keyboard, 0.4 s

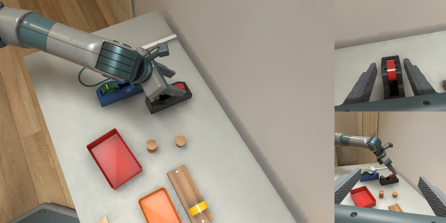R -6 432 -70, 4 18 98, 100 2 -4, 128. L 49 660 389, 55 79 27, 43 0 -90, 60. Camera 760, 3 91 41, 100 -4 0

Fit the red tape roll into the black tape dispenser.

L> a21 r51 s10
